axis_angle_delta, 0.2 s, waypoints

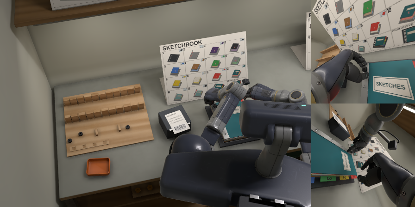R 659 27 97, 38 41 -83, 4 89 45, 9, tips 15 30 124, 15 64 126, 6 44 74, -10 40 66, -21 39 60. L 628 176 60, 1 0 -100, -60 -80 0, 22, tips 15 -28 124, 24 -65 125, 7 -66 125, -10 -41 62, -22 -40 56. Base. Camera -494 141 1422, 61 18 -77, 23 -97 -4

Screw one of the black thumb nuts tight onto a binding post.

right position: 0.0 0.0 0.0; rotation: 0.08 0.83 -0.55 0.3; thumb: 0.0 0.0 0.0; index: 0.0 0.0 0.0; middle: 0.0 0.0 -0.1; ring: 0.0 0.0 -0.1; little: 0.0 0.0 0.0
left position: 0.0 -0.2 0.0; rotation: 0.01 0.01 1.00 28.6; gripper: 2.2; thumb: 0.1 0.0 0.0; index: 0.0 0.0 0.0; middle: 0.0 0.1 0.0; ring: 0.0 0.0 0.2; little: 0.0 0.0 0.2
base: 0.0 0.0 0.0
